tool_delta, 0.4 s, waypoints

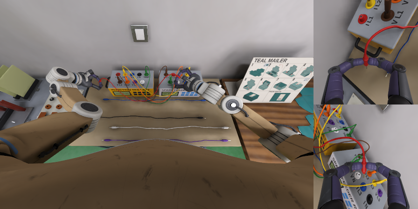R 118 456 417, -48 39 79, 52 -60 61, 5, tips 0 -15 129, 0 7 131. L -371 550 448, 30 80 52, 50 34 -80, 7, tips 0 12 130, 0 -11 130. Base. Head 0 63. Camera 671, 0 89 45, 100 0 0

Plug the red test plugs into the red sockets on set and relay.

R529569555516528543495t500520486i500470473 L611461504494544475493t500491494i500515491 B500500500 E499499
